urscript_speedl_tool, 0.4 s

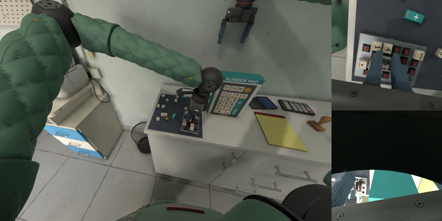R 326 140 637, 0 100 0, 99 0 11, 110. L 110 402 362, -20 98 5, 26 0 96, 15. Camera 466, 0 70 71, 100 0 0

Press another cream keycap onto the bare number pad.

speedl(in_tool([-0.001, 0.001, 0.000, 0.00, 0.00, 0.00]), a=5) # right
rq_move(0) # right
speedl(in_tool([-0.004, -0.001, 0.015, 0.00, 0.00, 0.00]), a=5) # left
rq_move(232) # left
